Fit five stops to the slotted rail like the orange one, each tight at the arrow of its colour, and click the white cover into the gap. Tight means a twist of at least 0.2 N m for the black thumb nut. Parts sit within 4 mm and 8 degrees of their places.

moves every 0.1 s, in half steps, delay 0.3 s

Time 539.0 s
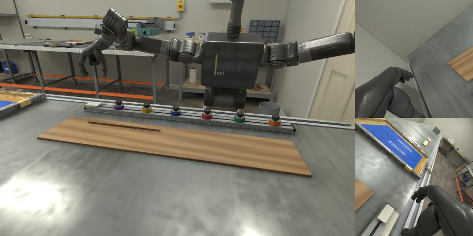C525 R415547460500600500401500514070t515504624i524589625m506589625r490540566l478539560e431521532 L640501396500600500520500598096t515512623i521394624m504394625r487393622l472396602e682509459

hold
hold
hold
hold
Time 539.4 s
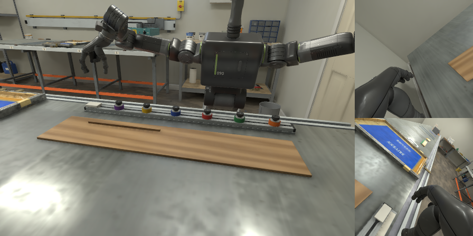C525 R415546461500600500401500515070t515504624i524589625m506589625r490540566l478539560e432520533 L640502396500600500520500598096t515512623i521394624m504394625r487393622l472396602e682509459

hold
hold
hold
hold
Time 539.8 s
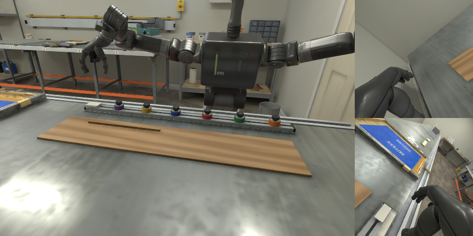C525 R415546461500600500401500515070t515504624i524589626m506589625r490540566l478539560e432520533 L640502396500600500520500598096t515512623i521394624m504394625r487393622l472396602e682509459

hold
hold
hold
hold
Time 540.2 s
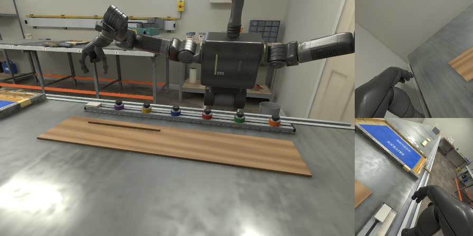C525 R415546461500600500401500515070t515504624i524589625m506589625r490540566l478539560e432520533 L640502396500600500520500598096t515512623i521394624m504394625r487393622l472396602e682509459

done
